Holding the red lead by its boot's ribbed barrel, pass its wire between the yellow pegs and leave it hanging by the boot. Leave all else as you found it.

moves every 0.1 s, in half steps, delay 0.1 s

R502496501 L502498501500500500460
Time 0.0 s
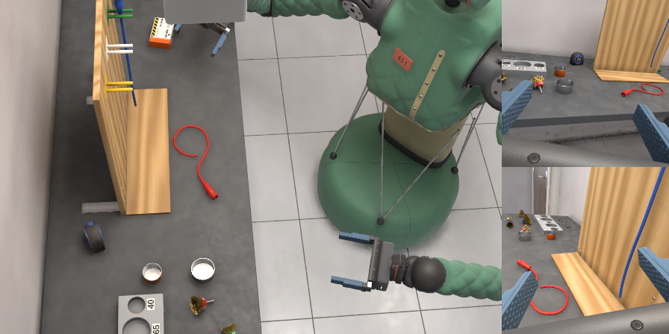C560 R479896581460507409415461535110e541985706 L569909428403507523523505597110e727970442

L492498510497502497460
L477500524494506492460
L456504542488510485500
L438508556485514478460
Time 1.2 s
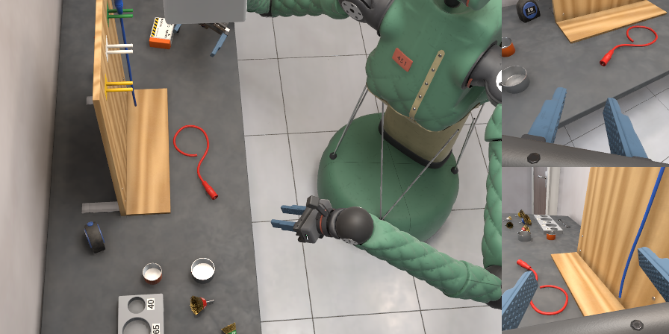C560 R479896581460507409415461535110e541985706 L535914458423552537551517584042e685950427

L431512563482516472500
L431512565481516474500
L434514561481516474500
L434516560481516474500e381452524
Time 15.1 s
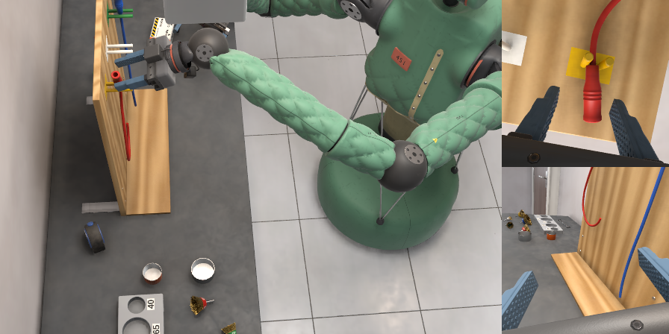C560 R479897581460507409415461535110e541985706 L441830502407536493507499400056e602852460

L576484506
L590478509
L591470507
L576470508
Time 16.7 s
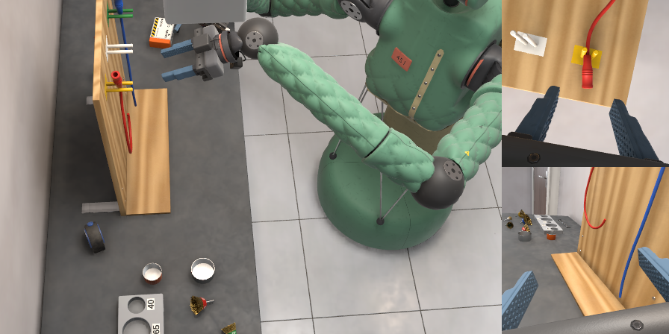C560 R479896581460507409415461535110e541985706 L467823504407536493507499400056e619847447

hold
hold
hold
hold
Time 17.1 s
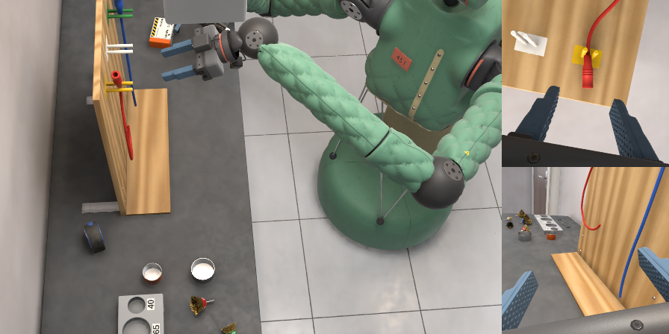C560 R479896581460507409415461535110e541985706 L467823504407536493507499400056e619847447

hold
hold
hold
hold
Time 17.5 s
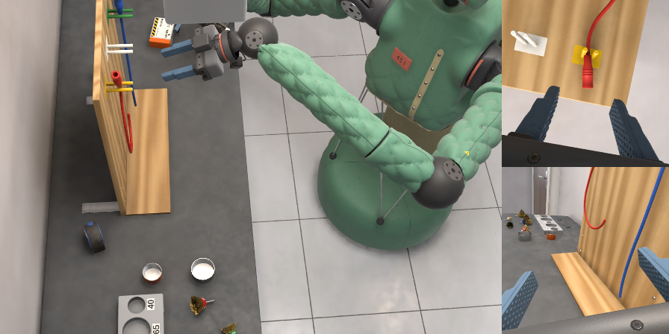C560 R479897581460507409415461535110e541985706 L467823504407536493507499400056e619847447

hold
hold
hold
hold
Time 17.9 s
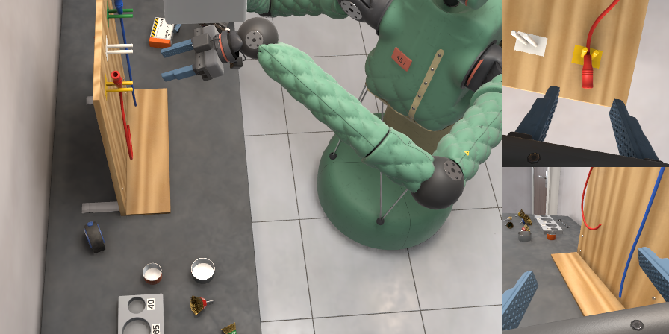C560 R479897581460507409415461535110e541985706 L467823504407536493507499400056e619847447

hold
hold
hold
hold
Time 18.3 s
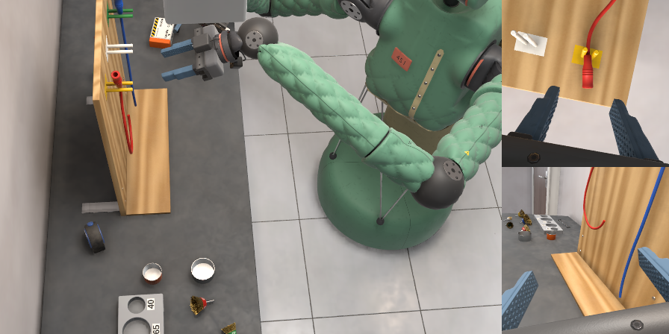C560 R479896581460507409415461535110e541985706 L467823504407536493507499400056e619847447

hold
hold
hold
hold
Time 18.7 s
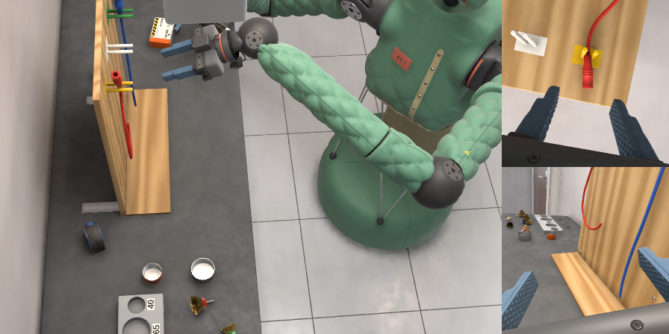C560 R479896581460507409415461535110e541985706 L467823504407536493507499400056e619847447

done
